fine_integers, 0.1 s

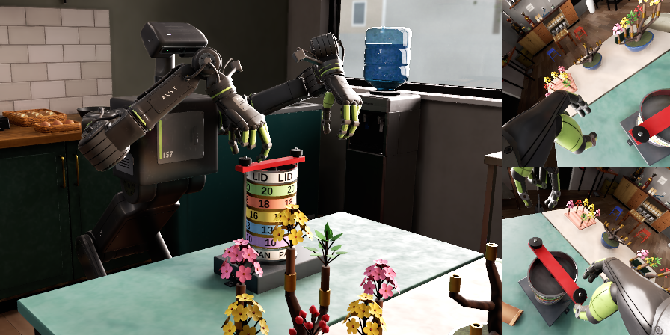R 497 -79 321, -18 12 -98, 92 36 -13, 52, tips 15 14 124, 23 80 125, 6 82 125, -10 40 66, -22 39 60. L 547 164 353, -11 -10 -99, -99 5 11, 39, tips 15 -22 124, 23 -75 125, 6 -76 125, -10 -40 65, -21 -39 59. Base. Camera 1531 -946 587, -74 63 -22, 65 76 1
49746,-7850,32087,-16646,-24002,67,5184,1519,1416,12419,2328,8028,12504,574,8172,12509,-1021,3989,6604,-2164,3874,5972,54677,16398,35257,20674,-21622,-108,3864,1519,-2164,12377,2349,-7500,12514,596,-7556,12507,-1015,-4036,6532,-2145,-3889,5914,0,0,0

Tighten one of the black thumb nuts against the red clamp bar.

49601,-7859,32224,-15088,-25447,38,4555,1576,2122,12364,2329,7650,12505,624,7793,12451,-1030,4007,6555,-2141,3871,5972,54490,19861,35661,22121,-20754,-62,4571,1481,-1618,12387,2330,-7687,12513,595,-7700,12538,-1020,-4046,6635,-2118,-3892,6019,-25,-24,-5
